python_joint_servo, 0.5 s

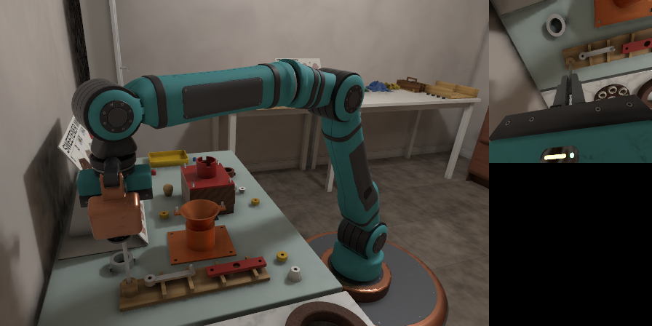R joints -8 23 68 0 89 -70, 882 117 149, -1 -1 -100, -98 20 0, 6. Base. Camera 957 650 506, -47 -79 -39, -87 50 4
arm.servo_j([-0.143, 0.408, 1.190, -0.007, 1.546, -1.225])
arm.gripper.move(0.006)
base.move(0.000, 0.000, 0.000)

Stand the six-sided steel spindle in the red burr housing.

arm.servo_j([-0.099, 0.327, 1.214, -0.001, 1.603, -1.186])
arm.gripper.move(0.000)
